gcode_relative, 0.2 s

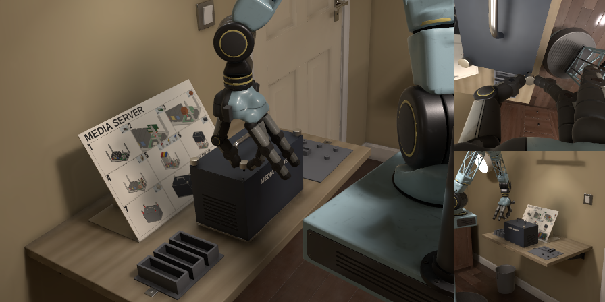R 491 45 224, 0 1 -100, -94 -34 0, 14, tips 0 -19 174, 30 109 170, 0 18 177, -30 109 170. Base. Camera -272 776 796, 66 -59 -46, -70 -71 -8

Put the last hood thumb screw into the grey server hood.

G91 G1 X-0.3 Y-0.2 Z-2.6 A0.0 B0.0 C0.0 S0.0
M100 (thumb) 0.0 -0.2 1.1
M100 (index) 0.0 -1.0 0.8
